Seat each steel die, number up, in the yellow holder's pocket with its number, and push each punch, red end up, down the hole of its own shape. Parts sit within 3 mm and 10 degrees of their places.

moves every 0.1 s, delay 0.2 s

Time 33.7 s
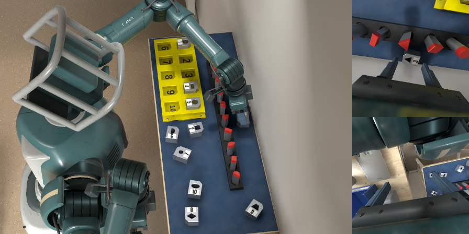C554 R475783383500600500490500599110e456764320 L549850510526597501498500600062e483781561

L500510500
L500508500
L500505500500500500474
L500503500
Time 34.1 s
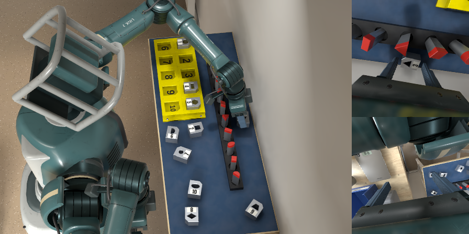C554 R475783383500600500490500599110e456764320 L550855510526597501498500600062e483783560

hold
hold
L500500500
hold
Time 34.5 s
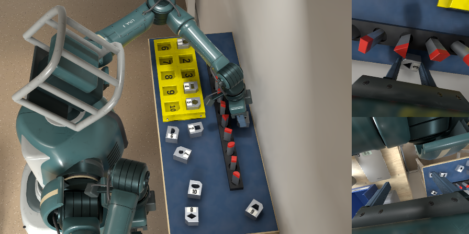C554 R475783383500600500490500599110e456764320 L550856510526597501498500600046e484784560

L500498500
L500487500
L500473500e497486502
L500461500e496481502
L498458500500499500500e495481502
L490466503500496500500e491485506
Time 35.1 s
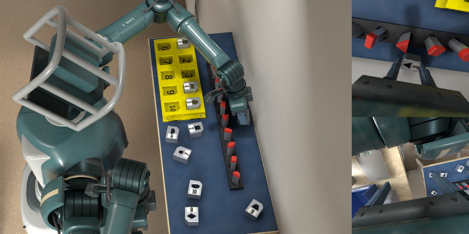C554 R475782383500600500490501599110e456764320 L550851511526597501497500600046e483781561

L479477506500490500500e486487510
L464488511500479500500
L452496517500469500500
L447499525501459500500
